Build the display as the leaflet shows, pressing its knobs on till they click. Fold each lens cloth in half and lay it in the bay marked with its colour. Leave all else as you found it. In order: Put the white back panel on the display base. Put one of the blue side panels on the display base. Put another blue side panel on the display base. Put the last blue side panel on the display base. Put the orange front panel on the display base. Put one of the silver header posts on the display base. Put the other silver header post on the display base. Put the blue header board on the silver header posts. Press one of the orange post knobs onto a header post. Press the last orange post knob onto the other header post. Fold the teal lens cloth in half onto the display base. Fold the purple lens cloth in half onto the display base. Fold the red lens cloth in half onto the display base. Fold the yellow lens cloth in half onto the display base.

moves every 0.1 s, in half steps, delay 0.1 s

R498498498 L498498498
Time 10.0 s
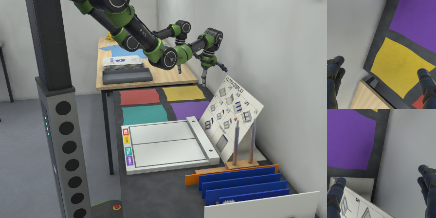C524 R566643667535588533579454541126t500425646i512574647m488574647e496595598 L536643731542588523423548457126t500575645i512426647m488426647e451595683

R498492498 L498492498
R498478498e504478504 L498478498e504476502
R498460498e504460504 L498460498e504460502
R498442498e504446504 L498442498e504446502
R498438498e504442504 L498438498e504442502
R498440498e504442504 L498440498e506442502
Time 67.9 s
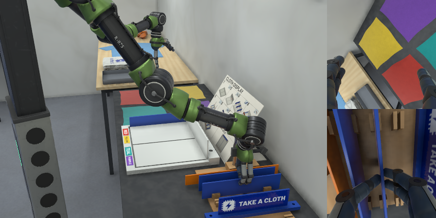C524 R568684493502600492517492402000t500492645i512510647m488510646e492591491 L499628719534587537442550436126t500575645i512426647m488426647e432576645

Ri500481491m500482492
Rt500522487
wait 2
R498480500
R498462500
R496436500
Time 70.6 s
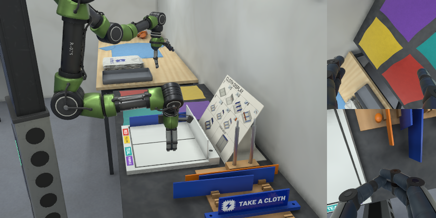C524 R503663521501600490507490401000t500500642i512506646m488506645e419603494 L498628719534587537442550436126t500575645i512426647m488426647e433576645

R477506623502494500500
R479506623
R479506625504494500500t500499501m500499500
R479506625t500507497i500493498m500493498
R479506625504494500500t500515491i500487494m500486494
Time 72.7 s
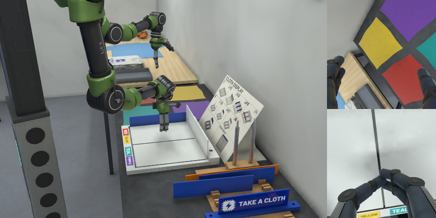C524 R496678587501600491516491402000t500499642i512506646m488506645e448605506 L498628719534587537442550436126t500575645i512426647m488426647e432576645

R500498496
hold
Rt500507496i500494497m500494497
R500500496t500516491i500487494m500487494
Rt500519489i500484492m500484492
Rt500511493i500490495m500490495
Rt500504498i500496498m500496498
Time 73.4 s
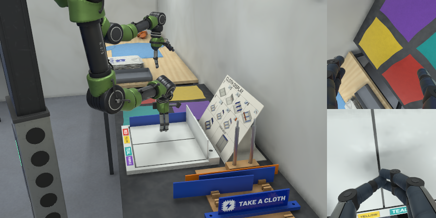C524 R496678587501600491516491402000t500501641i512504645m488505645e448605506 L498628719534587537442550436126t500575645i512426647m488426647e432576645

R502492492t500501499i500498499m500498499
R507482480t500492502i500506501m500505501
R514468461t500481503i500514502m500513502
R523456441t500479503i500516502m500515502
R529456419i500512501
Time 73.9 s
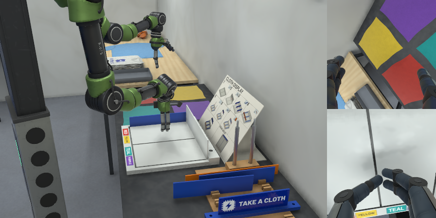C524 R498675584501600492516492402005t500489643i512512646m488512646e447605504 L498628719534587537442550436126t500575645i512426647m488426647e432576645

R534466398
R537480382t500498501m500502500
R537492374500502500500
R537498372
R537502372i500499500m500499500
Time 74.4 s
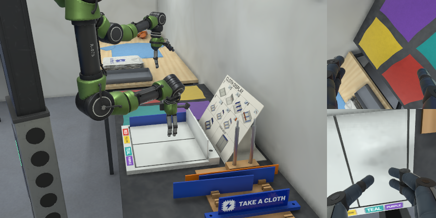C524 R505670562501600492515492401025t500478645i512521647m488521647e440606496 L498628719534587537442550436126t500575645i512426647m488426647e432576645

R537502372500502498500t500501500
R536502370
R536502370500502500500
R536504370500500500500
R538504370500500500500
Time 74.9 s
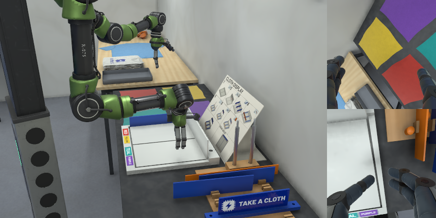C524 R513670535501600494514493401024t500479645i512520647m488520647e433605494 L498628719534587537442550436126t500575645i512426647m488426647e433576645

R539502372500500500500
R538502370
R536502370
R537502374498502500500
R535504380
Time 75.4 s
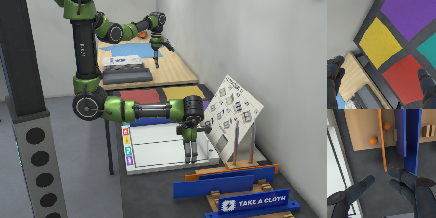C524 R521671509501600495514495401024t500479645i512520647m488520647e436605497 L498628719534587537442550436126t500575645i512426647m488426647e433576645

R530504399500502500500
R521508423
R514512449
R507520472
R503522486
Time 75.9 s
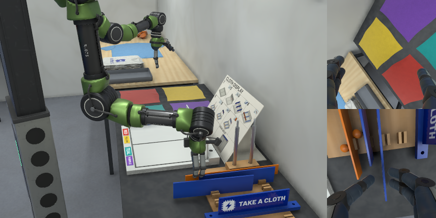C524 R526673492501600495513495401024t500479645i512520647m488520647e444606497 L499628719534587537442550436126t500575645i512426647m488426647e433576645

R500522494
R500516498
hold
hold
R498500498
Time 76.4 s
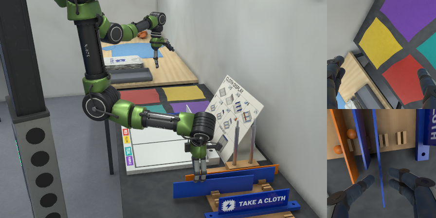C524 R527676491501600495513495401024t500479645i512520647m488520647e446605496 L498628719534587537442550436126t500575645i512426647m488426647e433576645

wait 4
R498498500
hold
hold
R498504500
R498508500
R498514498
R498518498
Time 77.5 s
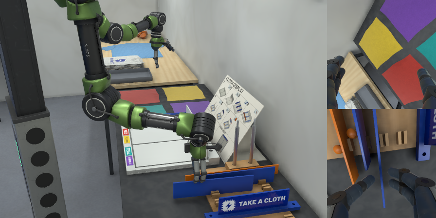C524 R527677491501600495513495401024t500479645i512520647m488520647e446605496 L498628719534587537442550436126t500575645i512426647m488426647e433576645

R498522498
R498524500
R498526500
R498526500
R500526500
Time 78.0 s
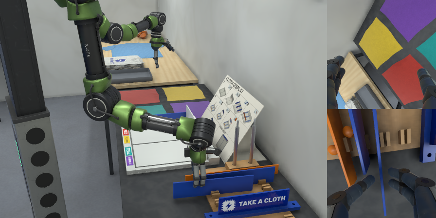C524 R527682491501600495513495401024t500479645i512520647m488520647e447605496 L498628719534587537442550436126t500575645i512426647m488426647e433576645

R498524500
R498518500
R498514498
hold
R498504498
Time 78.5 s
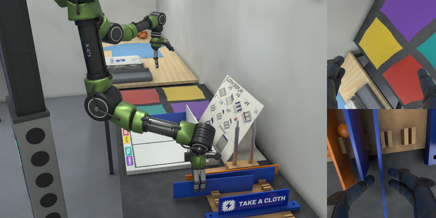C524 R527686491501600495513495401024t500479645i512520647m488520647e448605496 L499628719534587537442550436126t500575645i512426647m488426647e433576645

hold
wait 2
Rt500505500i500494500m500494500
hold
Rt500505500i500494500
Rt500505500i500494500m500494500
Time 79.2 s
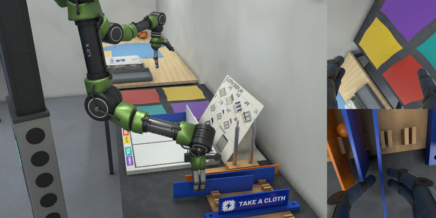C524 R527687491501600495513495401017t500482645i512517647m488516647e448605496 L498628719534587537442550436126t500575645i512426647m488426647e433576645

Rt500505500i500494500m500494500
Rt500505500i500494500m500494500
Rt500505500i500494500m500494500
Rt500505500i500494500m500494500
Rt500504498i500496498m500496498
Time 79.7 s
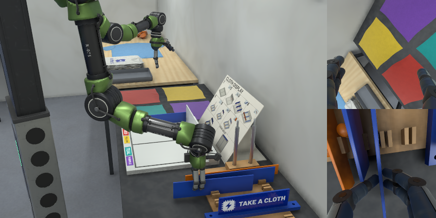C524 R527687491501600495513495401003t500489646i512509647m488509647e448605496 L498628719534587537442550436126t500575645i512426647m488426647e433576645

Rt500513494i500490495m500490495
Rt500521488i500483491m500484491
Rt500523487i500482490m500482491
Ri500481490m500482491
hold
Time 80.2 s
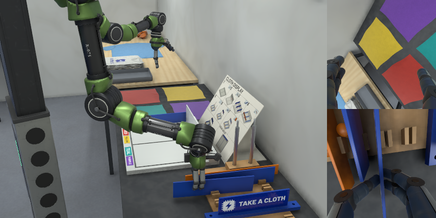C524 R527687491501600495513495401000t500491645i512507647m488507646e448605496 L499628719534587537442550436126t500575645i512426647m488426647e433576645

hold
R498496500
R498494500
R498492500
R498490498
R500490498
